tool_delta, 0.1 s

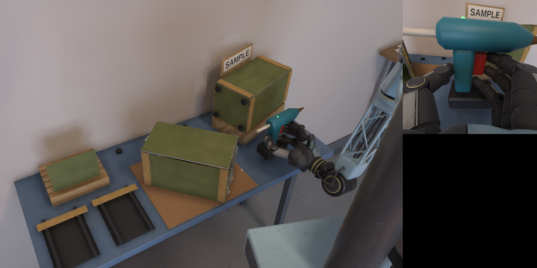R 296 858 996, -58 1 81, 81 -1 58, 56, tips 0 -42 176, 30 38 178, 0 37 178, -30 15 178. Base. Camera 986, 2 65 76, 100 -3 0

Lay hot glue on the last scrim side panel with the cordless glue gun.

R520494479529503500485t500509498i500496499m500497499r500495498 B500500500
